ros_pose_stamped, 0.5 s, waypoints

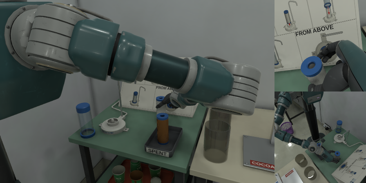R 590 -22 93, 2 78 -63, 100 -2 0, 58, tips 15 10 124, 24 83 125, 7 84 125, -10 41 66, -21 39 59. Camera -128 -504 499, 70 62 -37, 64 -76 -7
pose: {position: {x: 0.5904, y: -0.0225, z: 0.0934}, orientation: {x: -0.646, y: -0.630, z: -0.308, w: 0.301}}
gripper: {position: 0.0583}
thumb: {thumb_x: 0.0152, thumb_y: 0.0102, thumb_z: 0.1244}
index: {index_x: 0.0235, index_y: 0.0834, index_z: 0.1254}
middle: {middle_x: 0.0066, middle_y: 0.0836, middle_z: 0.1250}
ring: {ring_x: -0.0099, ring_y: 0.0405, ring_z: 0.0661}
little: {little_x: -0.0214, little_y: 0.0388, little_z: 0.0592}

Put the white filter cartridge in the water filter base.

pose: {position: {x: 0.5909, y: -0.0168, z: 0.0894}, orientation: {x: -0.647, y: -0.630, z: -0.309, w: 0.300}}
gripper: {position: 0.0496}
thumb: {thumb_x: 0.0151, thumb_y: 0.0159, thumb_z: 0.1244}
index: {index_x: 0.0235, index_y: 0.0772, index_z: 0.1254}
middle: {middle_x: 0.0066, middle_y: 0.0776, middle_z: 0.1250}
ring: {ring_x: -0.0099, ring_y: 0.0395, ring_z: 0.0661}
little: {little_x: -0.0212, little_y: 0.0386, little_z: 0.0592}
